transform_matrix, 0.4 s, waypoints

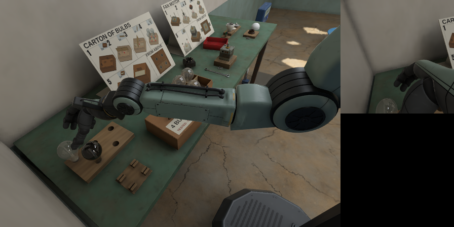R 712 332 129, 28 65 -71, 92 -39 0, 69, tips 19 12 149, 31 100 150, 8 100 150, -13 48 80. Camera 246 413 546, 46 -54 -71, -80 -60 -6
matrix: 0.276 0.921 0.275 0.712 0.650 -0.390 0.652 0.332 0.708 -0.002 -0.706 0.129; gripper: 0.069; thumb: 0.019 0.012 0.149; index: 0.031 0.100 0.150; middle: 0.008 0.100 0.150; ring: -0.013 0.048 0.080

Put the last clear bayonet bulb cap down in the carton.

matrix: 0.271 0.924 0.269 0.724 0.652 -0.382 0.655 0.362 0.708 -0.002 -0.706 0.088; gripper: 0.070; middle: 0.008 0.101 0.150; ring: -0.013 0.049 0.080
